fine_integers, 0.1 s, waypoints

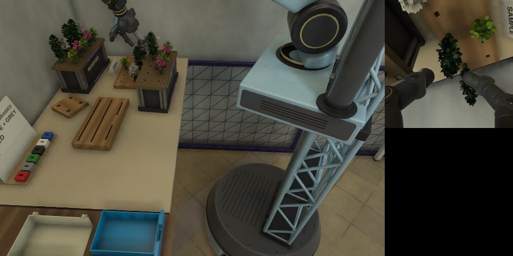R 800 -82 960, 1 -34 -94, 100 -5 3, 43, tips 0 -34 176, 30 125 157, 0 32 178, -30 122 159. Base. Camera 10 777 1521, 35 -62 -70, -87 -49 0
79966,-8200,95966,20798,19652,-3339,4255,0,-3405,17626,3034,12469,15691,0,3180,17838,-3034,12226,15921,0,0,0

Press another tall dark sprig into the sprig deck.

79981,-8191,94191,20850,19651,-3248,3274,0,-2845,17626,3034,12399,15793,0,2619,17838,-3034,12428,15719,81,0,1
